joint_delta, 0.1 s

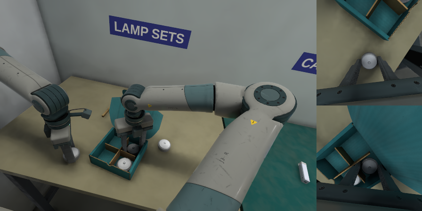R joints 119 34 -112 127 -73 72 -129, 460 -131 30, 0 0 -100, 57 -82 0, 59. L joints 113 29 -100 137 104 -76 49, 382 91 23, 0 0 -100, -83 -56 0, 56. Torso joints 496. Camera 85 -230 585, 77 5 -63, 17 -98 13

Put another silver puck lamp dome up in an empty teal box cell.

R535507530483555535477500 L512502511497520494494497
